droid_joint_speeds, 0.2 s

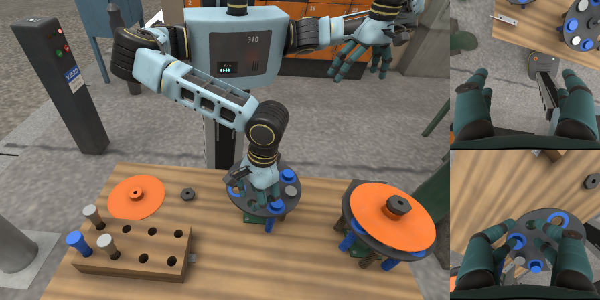R joints 107 15 -113 75 -69 77 33, 531 -50 962, 1 0 -100, -93 -38 -1, 28, tips 19 -22 131, 19 22 131, -19 22 131, -19 -22 131. L joints 128 71 -88 121 -58 114 -33, 329 273 1162, 0 0 -100, 0 -100 0, 112, tips 19 66 131, 19 -66 131, -19 -66 131, -19 66 131. Torso joints 685. Base. Camera 845 -198 1441, -70 15 -69, 19 98 2

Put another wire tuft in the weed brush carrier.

[0.12, 0.65, -0.16, 0.37, -0.06, -0.05, -0.39, 0.74, 0.000, 0.000, 0.000, 0.000, 0.000, 0.000, 0.000, 0.000, 0.000, 0.000, 0.000, 0.000, 0.00, 0.02, 0.00, 0.00, 0.00, 0.00, -0.01, 0.00, 0.000, 0.000, 0.000, 0.000, 0.000, 0.000, 0.000, 0.000, 0.000, 0.000, 0.000, 0.000, 0.000, 0.000, 0.000, 0.00]
